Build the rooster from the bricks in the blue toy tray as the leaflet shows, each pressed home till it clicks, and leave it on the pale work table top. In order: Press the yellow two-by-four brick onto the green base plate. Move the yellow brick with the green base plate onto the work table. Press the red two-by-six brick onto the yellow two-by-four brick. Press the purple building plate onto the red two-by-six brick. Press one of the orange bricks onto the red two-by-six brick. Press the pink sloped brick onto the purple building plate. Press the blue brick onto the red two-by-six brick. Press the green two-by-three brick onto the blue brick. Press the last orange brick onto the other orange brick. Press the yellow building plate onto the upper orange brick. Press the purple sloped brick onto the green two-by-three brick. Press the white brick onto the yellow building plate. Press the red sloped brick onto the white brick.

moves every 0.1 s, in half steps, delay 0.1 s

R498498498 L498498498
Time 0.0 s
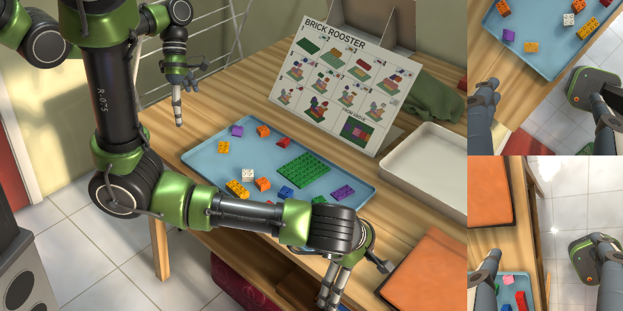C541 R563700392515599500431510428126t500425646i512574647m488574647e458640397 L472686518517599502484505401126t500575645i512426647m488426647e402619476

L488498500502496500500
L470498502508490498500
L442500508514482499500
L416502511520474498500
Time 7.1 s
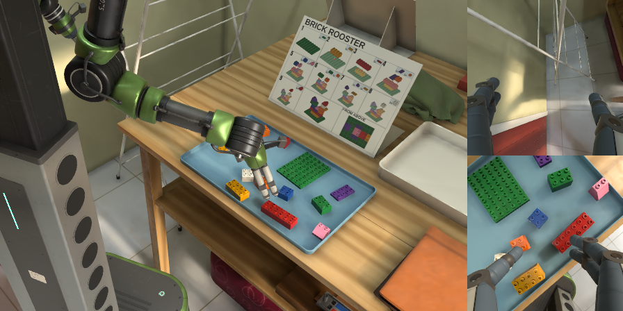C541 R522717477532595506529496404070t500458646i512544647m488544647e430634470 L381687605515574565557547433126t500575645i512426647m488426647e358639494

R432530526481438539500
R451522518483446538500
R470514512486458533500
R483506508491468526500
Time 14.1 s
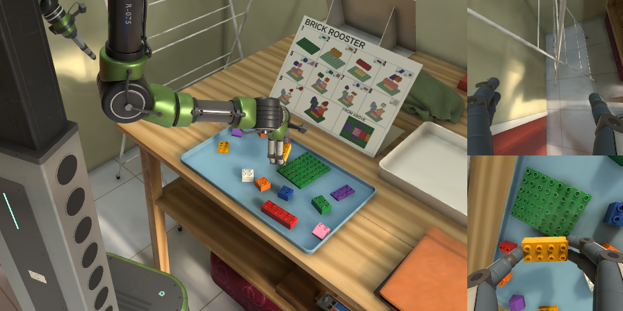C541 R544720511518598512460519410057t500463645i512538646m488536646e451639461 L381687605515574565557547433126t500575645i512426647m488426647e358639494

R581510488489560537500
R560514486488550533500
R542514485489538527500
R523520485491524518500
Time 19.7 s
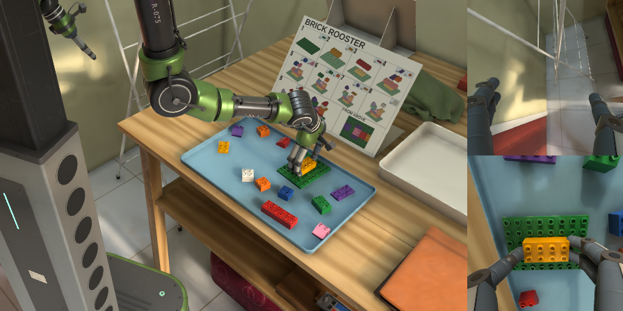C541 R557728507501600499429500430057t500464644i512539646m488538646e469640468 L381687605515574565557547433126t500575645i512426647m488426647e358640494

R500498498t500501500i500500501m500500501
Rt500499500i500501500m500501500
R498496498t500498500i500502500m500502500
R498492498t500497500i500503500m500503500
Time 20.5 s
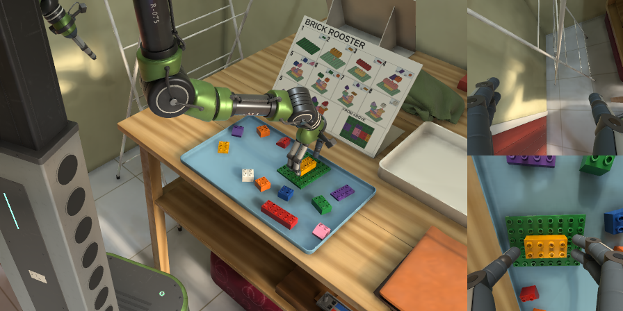C541 R557723507502600499429501430081t500450645i512550647m488548646e467640467 L381687605515574565557547433126t500575645i512426647m488426647e358639494

R500476498
hold
hold
hold
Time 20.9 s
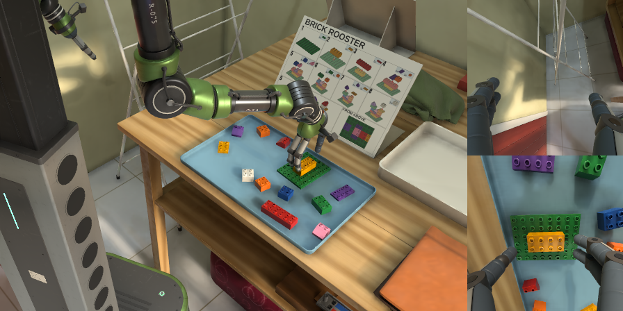C541 R557720507502600499429501430083t500449646i512550647m488549646e466640466 L381687605515574565557547433126t500575645i512426647m488426647e358639494

hold
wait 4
R500500500500508502500t500505500i500495500m500494500
R500500500501514504500
R500498500501514504500i500495500
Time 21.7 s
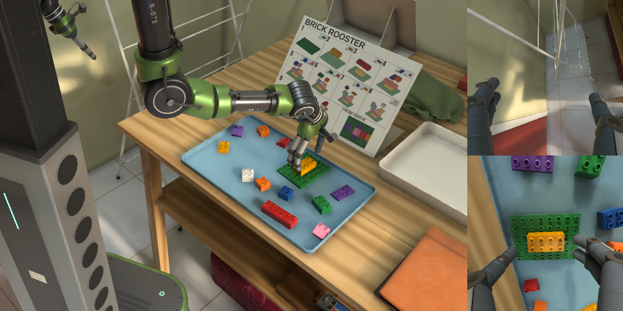C541 R557720507501600500427500432076t500452646i512547647m488545646e466640467 L381687605515574565557547433126t500575645i512426647m488426647e358639494

R500498500t500505500i500495500m500495500
Rt500505500i500495500m500495500
Rt500505500i500495500m500495500
Rt500505500i500495500m500495500
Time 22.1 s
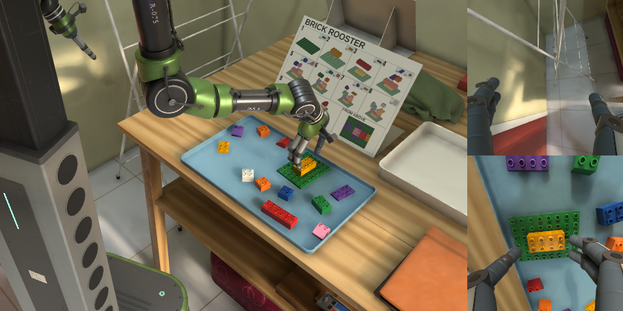C541 R557720507500600500424499435066t500458646i512541647m488540646e467640467 L381687605515574565557547433126t500575645i512426647m488426647e358639494

Rt500505500i500495500m500495500
Rt500505500i500495500m500495500
Rt500505500i500495500m500495500
Rt500505500i500495500m500495500
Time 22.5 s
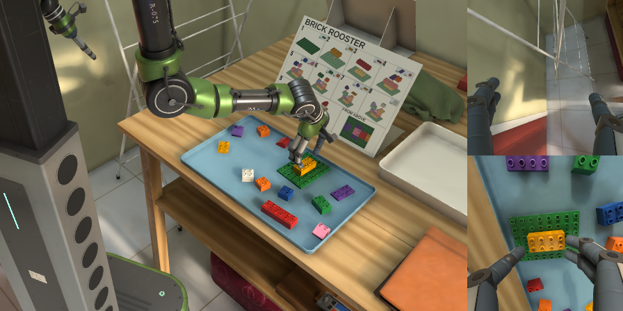C541 R557720507500600500424499435055t500463646i512536647m488535646e467640467 L381687605515574565557547433126t500575645i512426647m488426647e358639494

Rt500505500i500495500m500495500
Rt500505500i500495500m500495500
Rt500505500i500495500m500495500
Rt500505500i500495500m500495500
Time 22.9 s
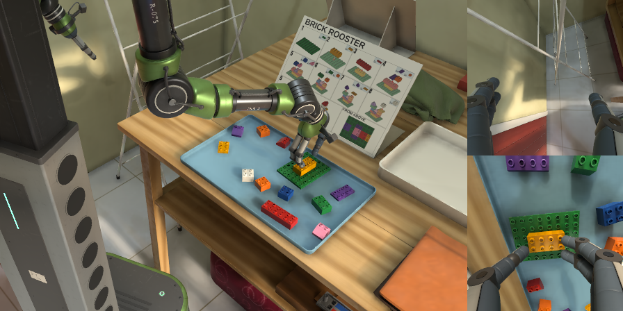C541 R557720507500600500424499435044t500469646i512531647m488529646e467640467 L381687605515574565557547433126t500575645i512426647m488426647e358639494

Rt500505500i500495500m500495500
Rt500505500i500495500m500495500
Rt500505500i500495500m500495500
Rt500505500i500495500m500495500
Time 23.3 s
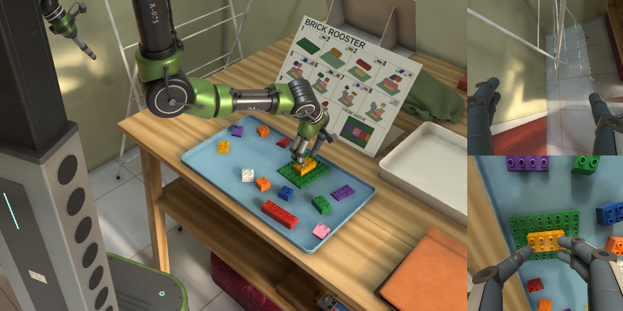C541 R557720507500600500424499435032t500475646i512525647m488523646e467640467 L381687605515574565557547433126t500575645i512426647m488426647e358639494

Rt500505500i500495500m500496500
Rt500505500i500495500m500495500
Rt500505500i500495500m500496500
R500500498t500505500i500495500m500495500
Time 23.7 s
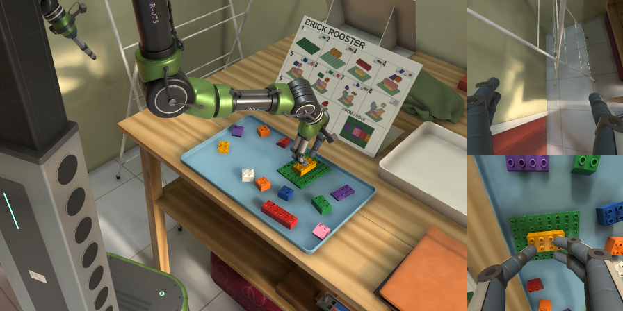C541 R557720507500600500424499435021t500481646i512519647m488518646e467640467 L381687605515574565557547433126t500575645i512426647m488426647e358639494

R500506498t500505500i500495500m500495500
R500512498502500498500t500505500i500495500
R498516498t500505500i500495500m500495500
R498518498t500502500i500498500m500498500
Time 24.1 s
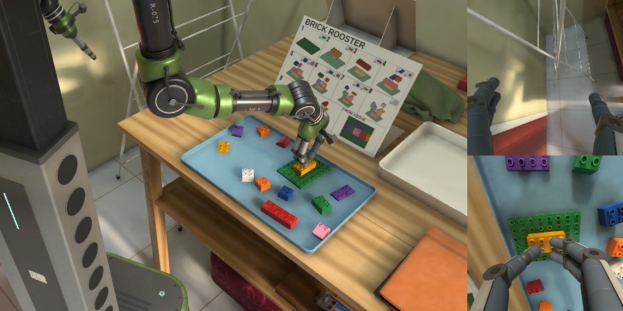C541 R558722507500600500424500435010t500487646i512514647m488513646e467640467 L381687605515574565557547433126t500575645i512426647m488426647e358639494

R498520498500500500500t500507497i500494498m500495498
R498524498t500515493i500488496m500489496
R498528498t500519490i500485494m500485494
R498528498t500518490i500487495m500487495
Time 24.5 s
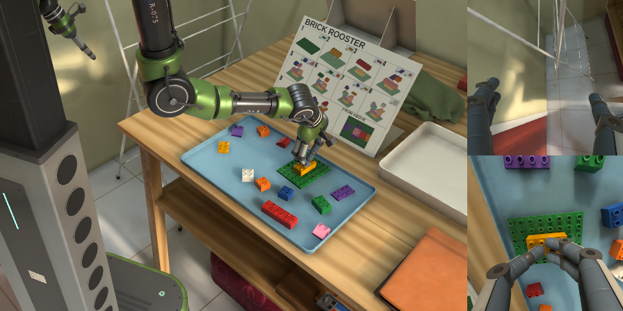C541 R557724507500600500424500435000t500495642i512506644m488506644e468640467 L381687605515574565558547433126t500575645i512426647m488426647e358639494

Rt500512494i500492497m500491497
R500518498t500510495i500493498m500493498
R500506498t500509496i500494498m500494498
R500492498t500508496i500495498m500495498
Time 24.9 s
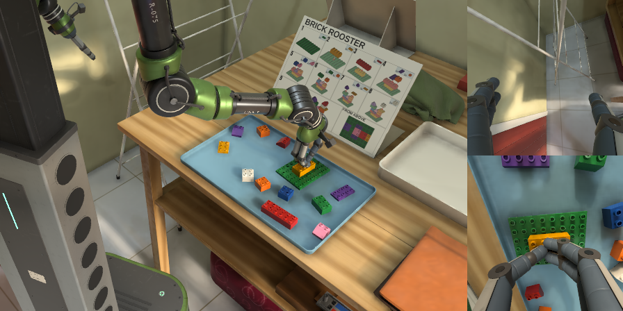C541 R557724507500600500424500435000t500495642i512506644m488506644e468640467 L381687605515574565558547433126t500575645i512426647m488426647e358639494

R500478498t500507497m500495499
R500468498t500506497i500496499m500496499
R498468498t500502499i500499500m500499500
Rt500501500i500501500m500501500
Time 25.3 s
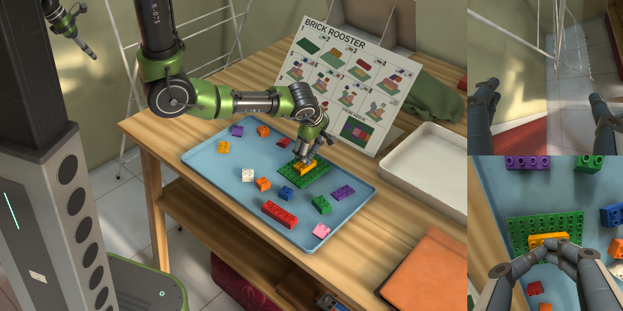C541 R558721507500600500424500435000t500495642i512506644m488506645e467640467 L382687605515574565557547433126t500575645i512426647m488426647e358640494

Rt500500501i500501500
hold
Rt500494503i500503502m500503502
Rm500503502
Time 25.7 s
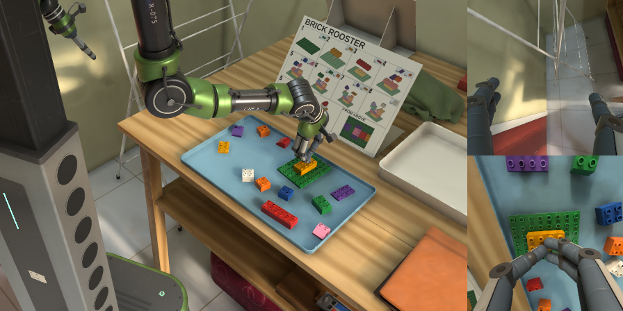C541 R557720507500600500424500435000t500494644i512508645m488507645e466640467 L381687605515574565557547433126t500575645i512426647m488426647e358640494

hold
R500498498500498500500t500494501i500505501m500505501
R498498498500490500500t500487500i500513500m500513500
R498496498500478500500t500479500i500521500m500521500
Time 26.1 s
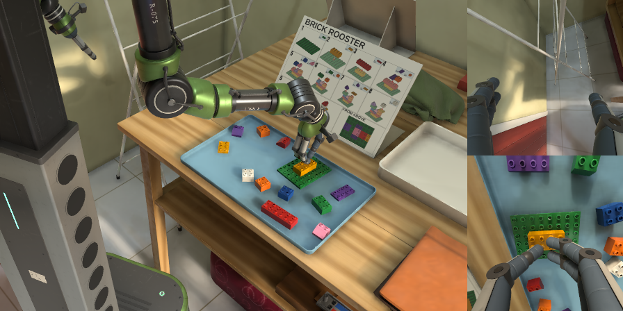C541 R558720507500600500425500434011t500485646i512513646m488513647e466640467 L381687605515574565557547433126t500575645i512426647m488426647e358639494

R498496498500462500500t500481500i500520500m500520500
R497494496500448500500
R497494496500434500500
R497494496500424500500
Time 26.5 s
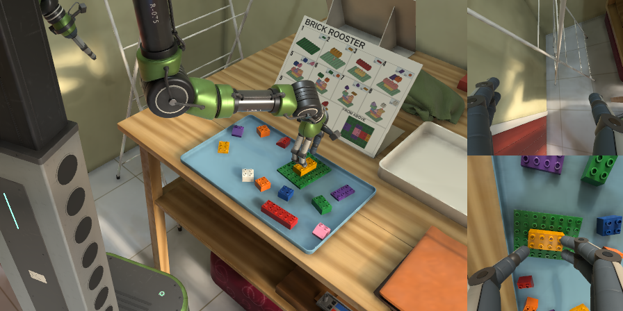C541 R557719507500600499445500417048t500467646i512532647m488532647e468640467 L381687605515574565557547433126t500575645i512426647m488426647e358639494

R498496498502418500500
R500498498502416502500
R500502498502414502500
R500504498500414500500
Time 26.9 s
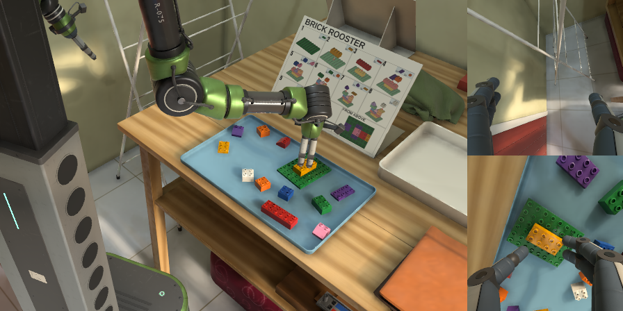C541 R557719507500600500489500401049t500466646i512533646m488533647e475639468 L381687605515574565557547433126t500575645i512426647m488426647e358639494

R498506500500414500500
R500504498500416500500
R500504498500422502500
R500504498500430502500
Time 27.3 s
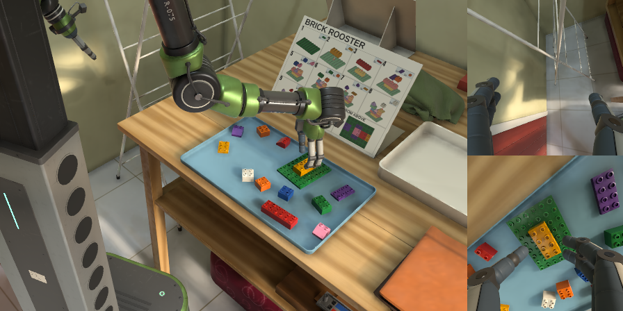C541 R557720507500600500536500407049t500466646i512533646m488533647e484637470 L381687605515574565557547433126t500575645i512426647m488426647e358639494

R498504500500442502500
R498502500500454500500
R498500500500472500500
R498500498500486500500
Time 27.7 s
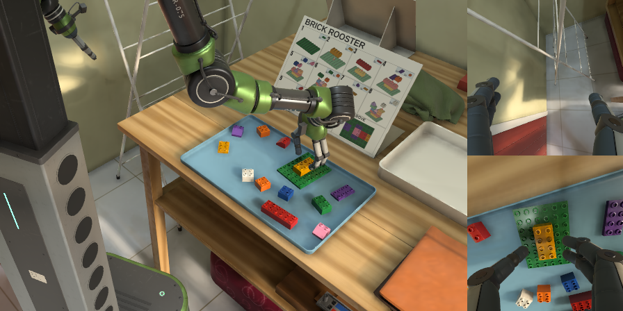C541 R557721507500600500561500421049t500466646i512533646m488533647e489636472 L382687605515574565557547433126t500575645i512426647m488426647e358639494

hold
hold
hold
R498506498
R500512498
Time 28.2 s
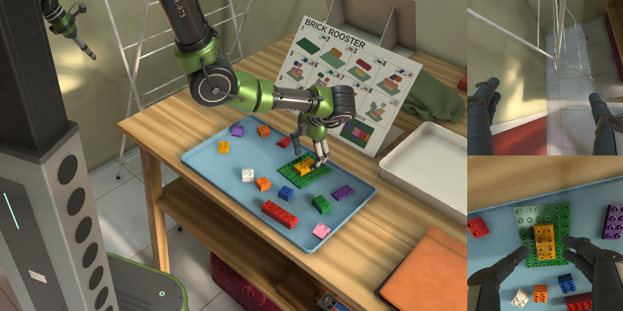C541 R557721507500600500563500422049t500466646i512533646m488533647e490635472 L381687605515574565557547433126t500575645i512426647m488426647e358639494

R500520498
R500522498
R497524496
R498520498
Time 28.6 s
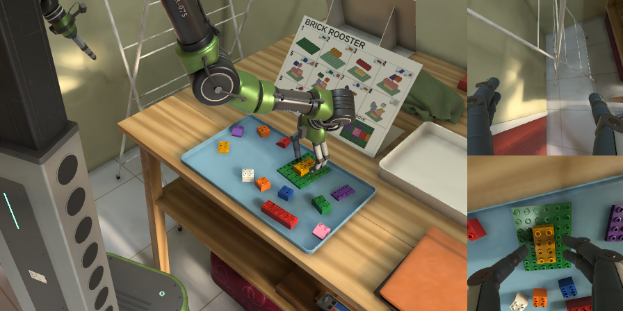C541 R557725507500600500563500422049t500466646i512533646m488533647e492635473 L381687605515574565557547433126t500575645i512426647m488426647e358639494

hold
R498506498
hold
hold
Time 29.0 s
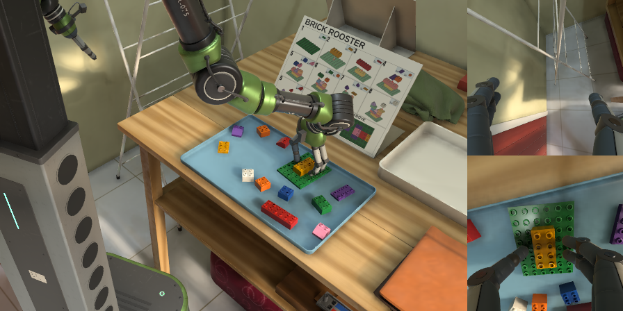C541 R557727506500600500563500422049t500466646i512533646m488533647e493635473 L381687605515574565557547433126t500575645i512426647m488426647e358639494

hold
Rt500505500i500496500m500496500
Rt500506500i500495500m500495500
Rm500495500
Rt500506500i500495500m500495500
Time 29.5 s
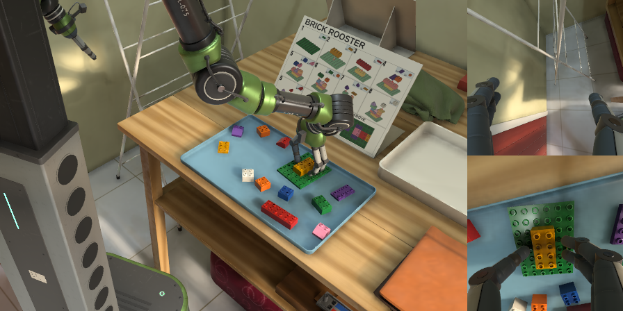C541 R557727506500600500563500422042t500471646i512530647m488530647e493635473 L381687605515574565557547433126t500575645i512426647m488426647e358639494

Rt500506500i500495500m500495500
Rt500506500i500495500m500495500
Rt500506500i500495500m500495500
Rt500506499i500495500m500495500
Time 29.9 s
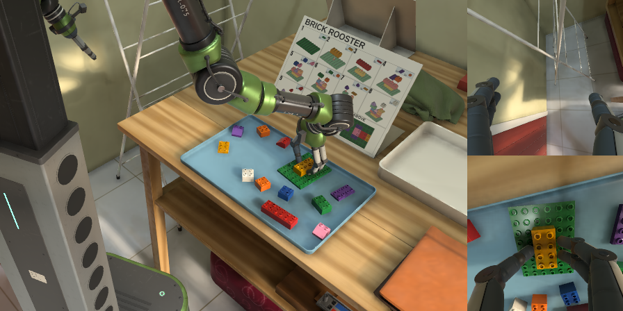C541 R557727506500600500563500422030t500477646i512525647m488524647e493635473 L381687605515574565557547433126t500575645i512426647m488426647e358639494

Rt500502499i500499500m500499500
Rt500512496i500492498m500492498
Rt500522490i500484494m500484494
Rt500529485i500478491m500477491
Rt500527486
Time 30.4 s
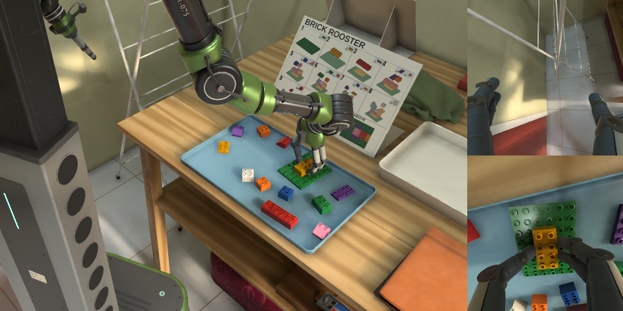C541 R557727506500600500563500422026t500480645i512523646m488523647e492635473 L381687605515574565557547433126t500575645i512426647m488426647e358639494

Rt500526487i500477491m500477491
Rt500526488
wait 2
R500496500
R500494500
R500488498
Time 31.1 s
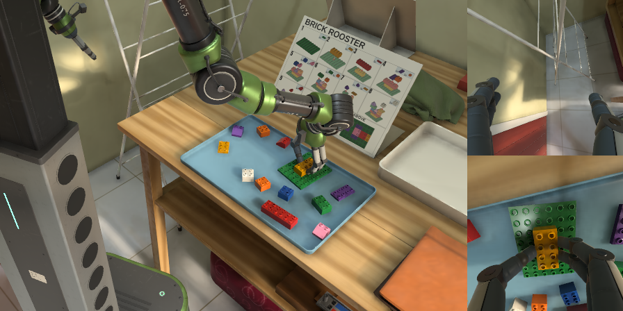C541 R557727506500600500563500422025t500481644i512523646m488523646e493635473 L381687605515574565557547433126t500575645i512426647m488426647e358639494

R498480498
R490472502
R480464510
R457462529
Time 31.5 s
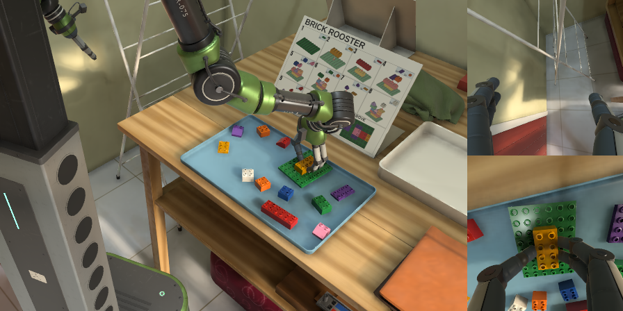C541 R557724507500600500563500422025t500481644i512523646m488523646e490636472 L382687605515574565557547433126t500575645i512426647m488426647e358639494

R432464547500502500500
R411470563
R396476572500504500500
R389482578500506500500
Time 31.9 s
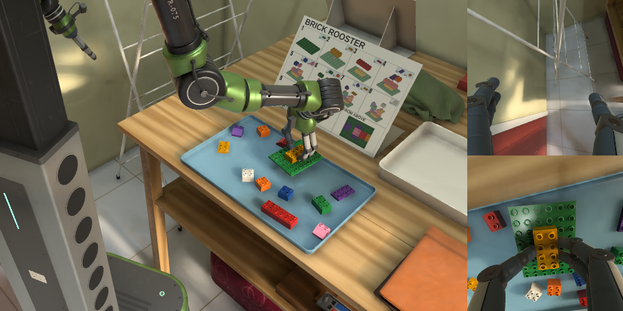C541 R546719515500600500562500422025t500481644i512523646m488523646e478638471 L381687605515574565557547433126t500575645i512426647m488426647e358639494

R385484579502508500500
R386486580502508500500
R386488580502508502500
R388492580502508502500
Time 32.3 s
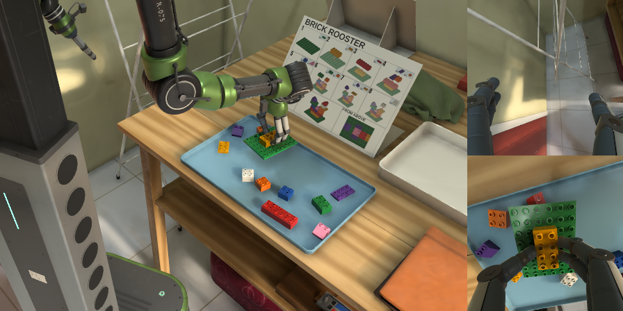C541 R528716528501600499559499419025t500481644i512523646m488523646e466640468 L381687605515574565557547433126t500575645i512426647m488426647e358639494

R388494580502510502500
R388496580502510500500t500525489m500476491
R388496580502510500500
R386500580502508500500
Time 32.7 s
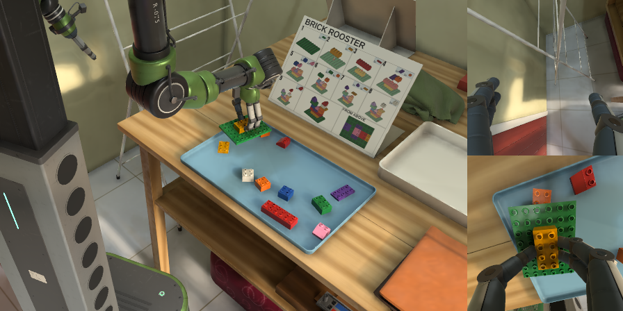C541 R509715542501600500554499416025t500481644i512523646m488523646e462640465 L381687605515574565557547433126t500575645i512426647m488426647e358639494

R386504580502508502500
R390512580502508502500
R395522577502508502500
R413538563
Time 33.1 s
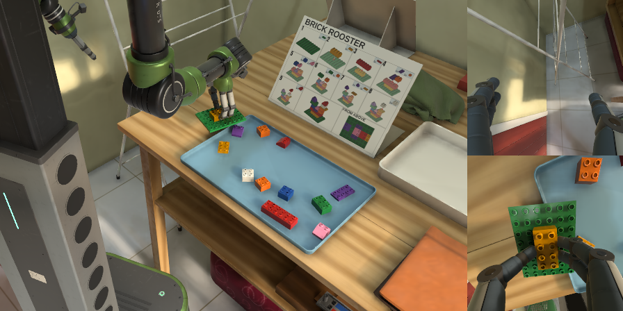C541 R491716555500600500550500414025t500481644i512523646m488523646e462640465 L381687605515574565557547433126t500575645i512426647m488426647e358639494

R434550548
R461552528500502500500
R482546514
R495534503
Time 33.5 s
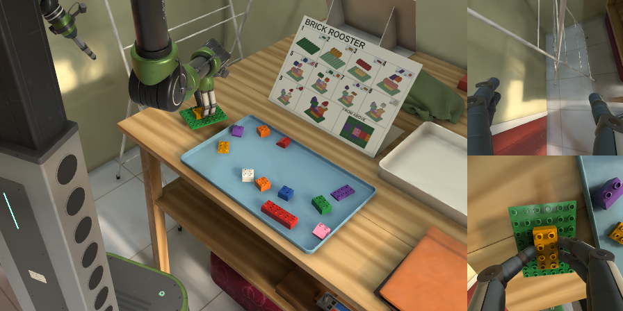C541 R480724563500600499549499413025t500481644i512523646m488523646e464640470 L381687605515574565557547433126t500575645i512426647m488426647e358639494

R498524498
R500514498
hold
hold
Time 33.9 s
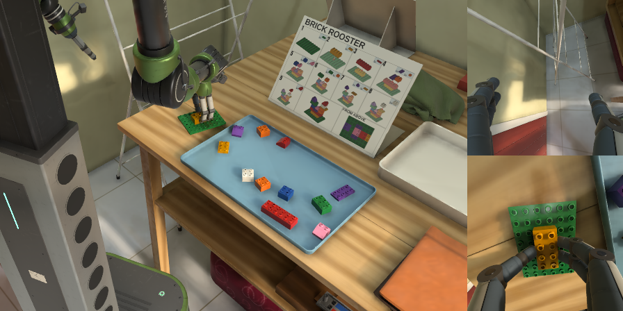C541 R480728563500600499549499413025t500481645i512523646m488523646e464640472 L381687605515574565557547433126t500575645i512426647m488426647e358639494

R500500498
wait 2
R500498498t500513495i500488496m500488496
Rt500501500i500499500m500499500
R500496498t500499500i500501500m500501500
R500494498t500498500i500503500m500503500
R500490498t500497500i500504500m500504500
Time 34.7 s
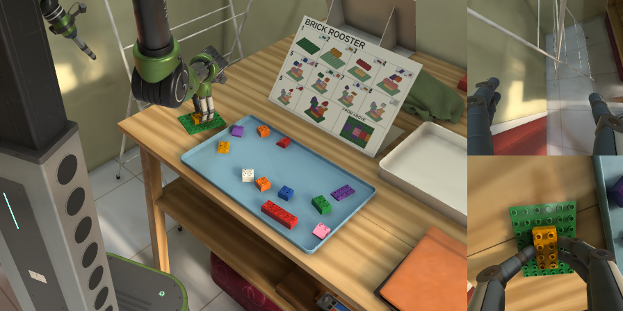C541 R480728563500600499549499413029t500478645i512525646m488524647e464640471 L381687605515574565557547433126t500575645i512426647m488426647e358639494

R502484500t500491500i500508500m500508500
R510474500t500482500i500515500m500515500
R522464500t500476500i500522500m500521500
R545462493502498500500t500473500i500526500m500526500
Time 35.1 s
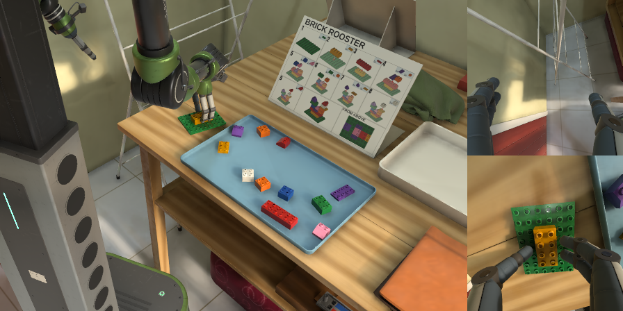C541 R481725563500600500549500413052t500466645i512535647m488535647e464640471 L381687605515574565557547433126t500575645i512426647m488426647e358639494

R566464482504496499500t500473500i500528500m500528500
R572474473511488496500t500480500i500518500m500519500
R567482468519478492500m500510499
R561488459527466484500
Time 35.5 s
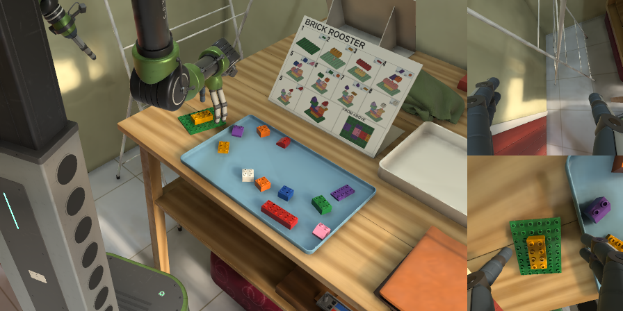C541 R491720561501600503552502415110t500437646i512564647m488564647e463640468 L381687605515574565557547433126t500575645i512426647m488426647e358639494

R559490451534456477500
R560492443534446468500
R559494439533440461500
R557496439529438453500
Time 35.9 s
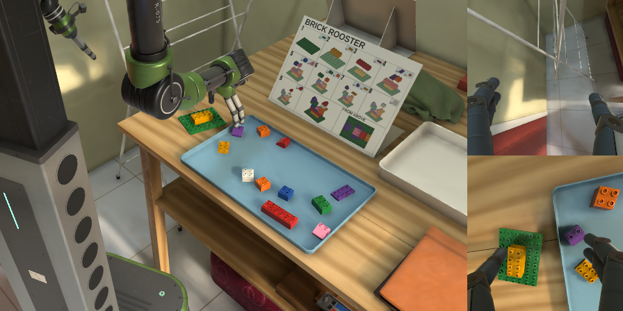C541 R501719553511597523572508432113t500434646i512564647m488565647e459640461 L381687605515574565557547433126t500575645i512426647m488426647e358639494

R555498438522438449500
R551498439515438444500
R546500437506438442500
R543500438500440439500
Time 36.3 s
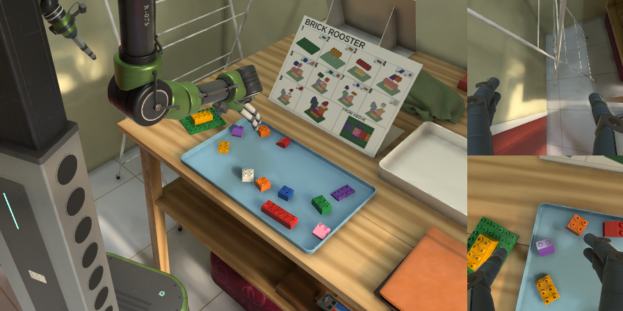C541 R511718544526587542592491461114t500434646i512564647m488565647e453639457 L381687605515574565557547433126t500575645i512426647m488426647e358639494

R541500439492442438500
R539500439485444438500
R537500439477446437500
R537500439471448439500
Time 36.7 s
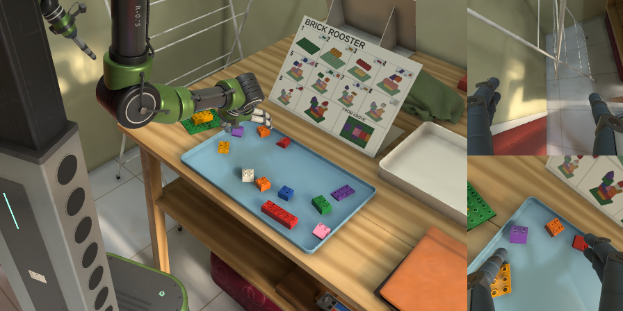C541 R518718534540577549590457494114t500434646i512564647m488565647e448638454 L381687605515574565557547433126t500575645i512426647m488426647e358639494

R533500442468452443500
R524498458476468460500
hold
R505498493494494493500
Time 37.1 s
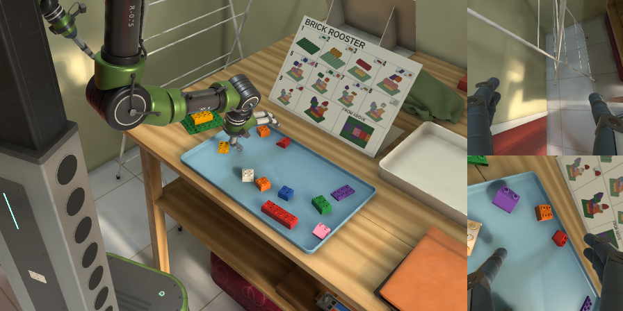C541 R523718525549572549572435523114t500434646i512564647m488565647e445637451 L381687605515574565557547433126t500575645i512426647m488426647e358639494

hold
hold
hold
R510500480484486483500
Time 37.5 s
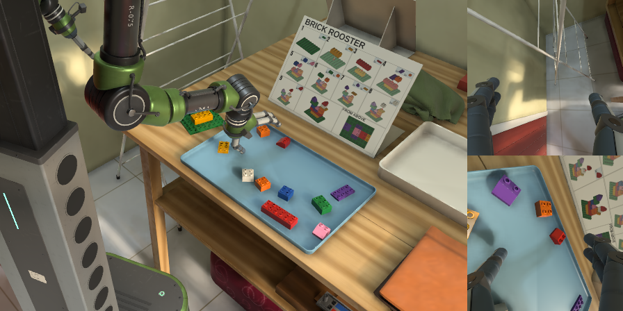C541 R524718525550572549571434525114t500434646i512564647m488565647e445638451 L381687605515574565557547433126t500575645i512426647m488426647e358639494

R520500459469470468500
R527500443455458458500
R528500439448454457500
R528500439443452461500
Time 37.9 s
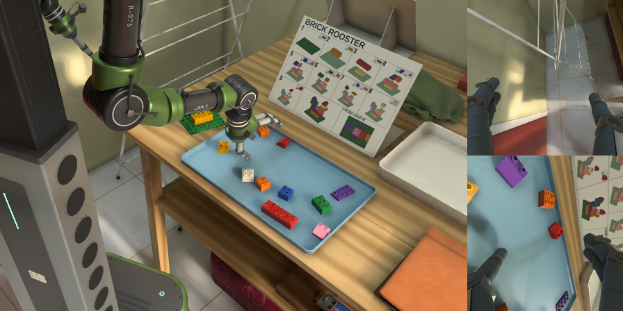C541 R527718519554571545554430547114t500434646i512564647m488565647e444637450 L381687605515574565557547433126t500575645i512426647m488426647e358639494

R528500439440452465500
R528500437437450472500
R528500435434450479500
R528500435434450485500
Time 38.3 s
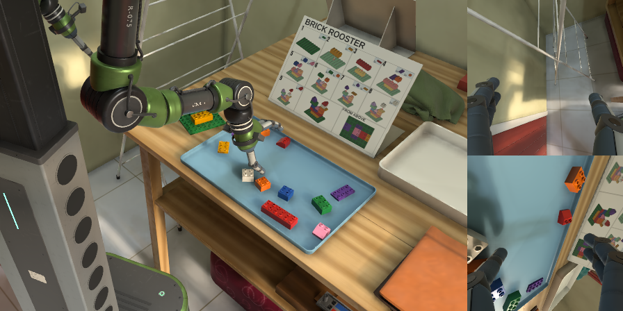C541 R532719509556574536523444580114t500434646i512564647m488565647e444637449 L381687605515574565557547433126t500575645i512426647m488426647e358639494

R527500433435448491500
R525500432436446497500
R522500430438446505500
R520500429441444512500
